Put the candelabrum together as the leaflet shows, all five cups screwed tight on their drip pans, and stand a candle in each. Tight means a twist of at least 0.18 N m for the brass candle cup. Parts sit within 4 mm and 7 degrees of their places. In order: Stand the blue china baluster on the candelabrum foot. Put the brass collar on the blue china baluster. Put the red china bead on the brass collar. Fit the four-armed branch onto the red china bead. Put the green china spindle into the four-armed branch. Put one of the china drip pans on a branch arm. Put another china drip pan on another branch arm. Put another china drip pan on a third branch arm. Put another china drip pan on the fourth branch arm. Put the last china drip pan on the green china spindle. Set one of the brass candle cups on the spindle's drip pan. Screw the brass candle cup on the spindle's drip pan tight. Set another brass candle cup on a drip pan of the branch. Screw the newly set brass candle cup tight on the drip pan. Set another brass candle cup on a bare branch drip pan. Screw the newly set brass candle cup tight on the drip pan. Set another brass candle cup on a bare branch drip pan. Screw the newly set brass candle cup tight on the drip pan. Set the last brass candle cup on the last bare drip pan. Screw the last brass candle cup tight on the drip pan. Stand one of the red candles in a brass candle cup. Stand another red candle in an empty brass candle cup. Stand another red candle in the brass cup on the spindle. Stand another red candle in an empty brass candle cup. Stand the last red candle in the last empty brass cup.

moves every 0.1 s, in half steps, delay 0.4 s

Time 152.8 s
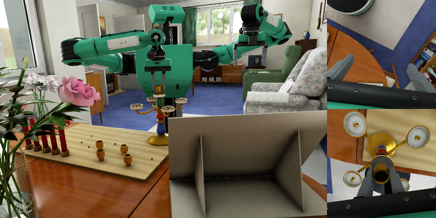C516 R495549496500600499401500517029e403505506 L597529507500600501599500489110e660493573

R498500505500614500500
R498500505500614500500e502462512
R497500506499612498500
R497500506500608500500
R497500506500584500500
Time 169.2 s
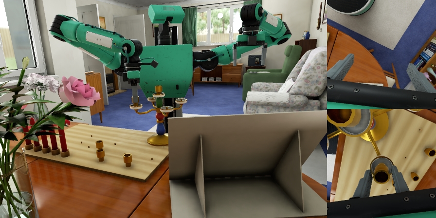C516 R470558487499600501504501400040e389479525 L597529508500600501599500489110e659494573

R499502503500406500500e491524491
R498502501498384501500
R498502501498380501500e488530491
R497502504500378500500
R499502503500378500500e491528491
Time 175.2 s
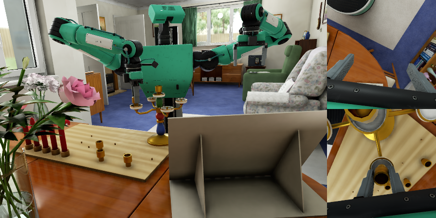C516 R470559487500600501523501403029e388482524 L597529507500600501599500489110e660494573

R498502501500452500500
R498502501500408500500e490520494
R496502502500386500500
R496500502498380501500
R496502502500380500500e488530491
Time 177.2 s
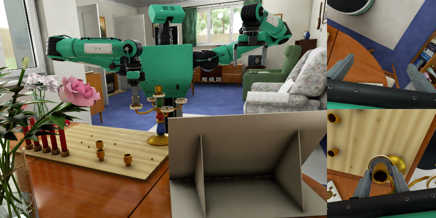C516 R470559487500600500486500599040e382501519 L597529507500600501599500489110e660493573

R498500501497380499500
R499502503498380501500e502514495
R499502503500380500500
R499502503500390500477
R498502501500430500500
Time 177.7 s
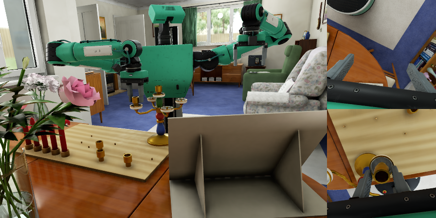C516 R470559487501600500406501534040e382506518 L597529507500600501599500489110e659494573

hold
R503500505
hold
hold
R503500505499548498500e502482504
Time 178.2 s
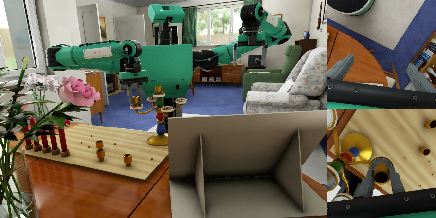C516 R470559487500600501413500451030e382511516 L597529507500600501599500489110e660494573

R503500505499596498500
R503500505500618500500e502476504
R502500504500622500500
R502500504499622498500e500478504
R502500504499622498500
R502500504499622498500e503474505
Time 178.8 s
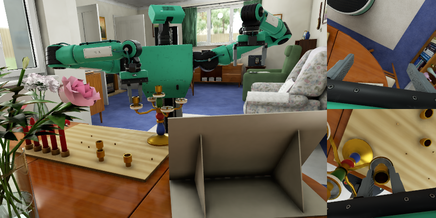C516 R470559487500600500402500481030e382510517 L597529507500600501599500489110e659494574

R502500504499622498500
R502500504499622498500e506470506
R502500504499622498500
R500500504499622498500
R501500506499622498500e506472506
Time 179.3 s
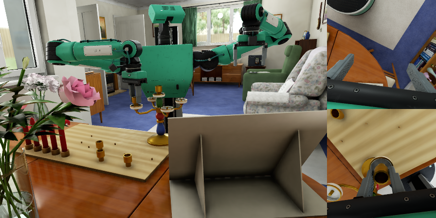C516 R470559487500600500437500578030e382505518 L597529507500600501599500489110e660494573

R501500506499622498500
R501500506499622498500e507470508
R502500504499622498500
R503500505500622500500e508468507
R503500505500622500500
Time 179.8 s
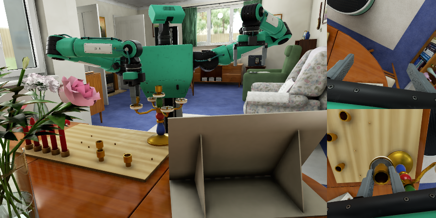C516 R470559487499600500541500591030e383499519 L597529507500600501599500489110e660494573

R503500505500622500500e511466508
R503500505500622500500
R503500505500622500500e511468508
R503500505500622500500
R505500504500622500500e515462510
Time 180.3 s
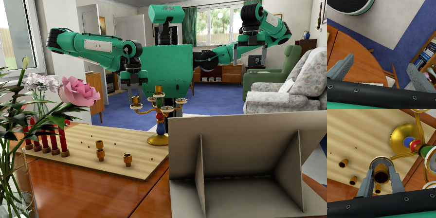C516 R470559487499600500600501506030e384492521 L597528507500600501599500489110e659494573

R505500504500622500500
R505500504500614500510e517462511
R505500504500574500500
R502500504500530500500
hold
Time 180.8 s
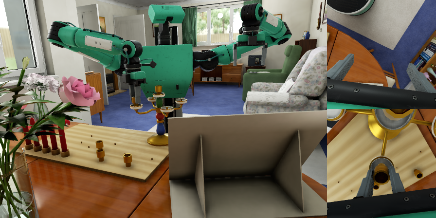C516 R469559487499600500552501414030e387484523 L597529507500600501599500489110e659494573

R496502502499492498500
R498502501499452498500
R498502501500408500500e491524491
R498502501500386500500
R499502503500382500500
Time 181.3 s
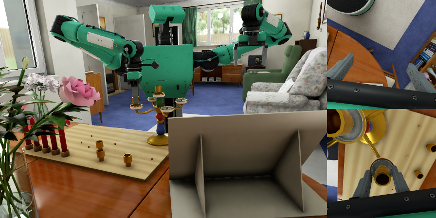C516 R471559487499600501500501400040e389479524 L597529508500600501599501489110e659494574

R497502504500380500500e491526491
R496502502498380501500
R498502501498380501500
R499502503500382500500e493528492
R499502503500380500500
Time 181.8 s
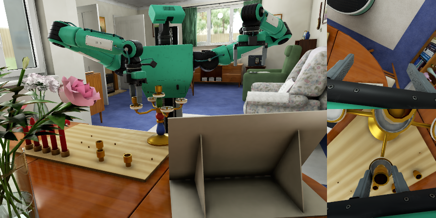C516 R470559487500600500561500421040e386486522 L597529507500600501599500489110e659494573

R498502501500380500500e495520496
R498502501500380500500
R499500503500382500500
R499502503498382501500e497518495
R499502503498380501500
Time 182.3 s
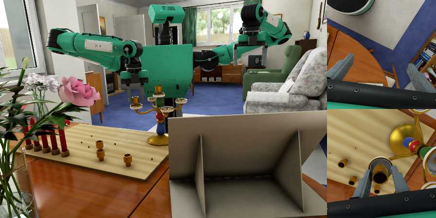C516 R470559487500600500596500528040e384494520 L597529507500600501599500489110e660494573

R499502503498380501500e495518496
R496502502500380500500
R498502501500382500500e498516496
R498502501500380500500
R499500503500380500500
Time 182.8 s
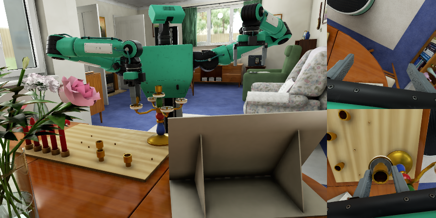C516 R470559487500600499519501598040e383500519 L597529507500600501599500489110e659494573

R497502504500382500500e500516496
R497502504498380501500
R499502503497380499500e501510497
R498502501500380500500
R498502501500390500477
